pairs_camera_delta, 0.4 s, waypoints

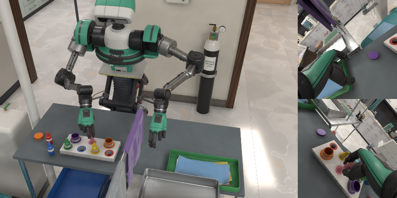R -289 175 1500, -1 82 57, 15 56 -81, 14, tips 15 32 124, 24 60 125, 6 62 125, -10 43 56, -22 42 51. L 26 192 1407, 0 81 58, 20 -57 80, 61, tips 15 -9 125, 23 -85 126, 6 -85 126, -10 -40 66, -21 -39 59. Base. Camera 1115, 1 -81 -59

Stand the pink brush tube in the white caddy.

R: position x=+0 y=+10 z=+6 grip=-14 thumb thumb_x=+1 thumb_y=+13 thumb_z=-4 index index_x=-1 index_y=-7 index_z=-3 middle middle_x=+0 middle_y=-8 middle_z=-3 ring ring_x=+0 ring_y=-1 ring_z=+0 little little_x=+0 little_y=+0 little_z=+0 | L: grip=+1 thumb thumb_x=+0 thumb_y=+0 thumb_z=+0 index index_x=+0 index_y=+1 index_z=+0 middle middle_x=+0 middle_y=+0 middle_z=+0 ring ring_x=+0 ring_y=+0 ring_z=+0 little little_x=+0 little_y=+0 little_z=-1 | base forward=+0 left=+0 turn_left=+0.0
